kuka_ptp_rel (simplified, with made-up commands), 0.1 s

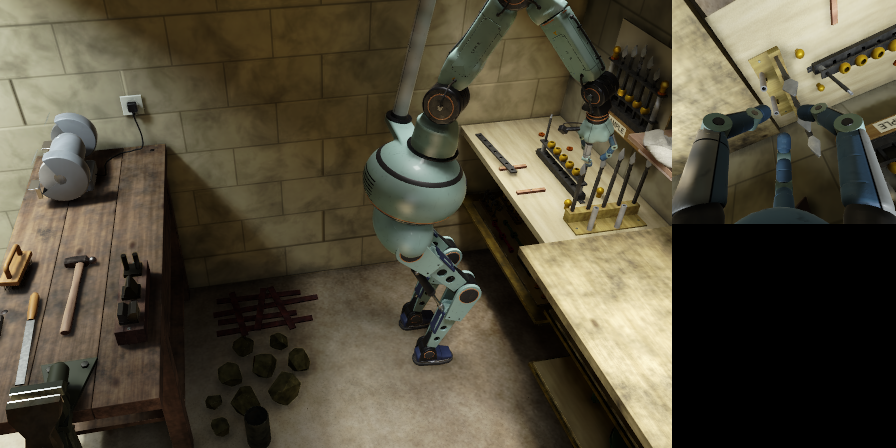R joints 37 10 120 32 39 -98, 367 -209 964, 26 11 -96, 76 59 27, 35, tips 0 -26 147, 22 13 146, -22 13 146. Torso joints 242. Base. Camera -709 -1613 1963, 16 77 -62, 98 -20 0

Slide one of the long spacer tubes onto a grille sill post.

PTP_REL {A1 1.08, A2 3.56, A3 -2.10, A4 1.62, A5 -0.41, A6 -0.87}
GRIP(35.1)
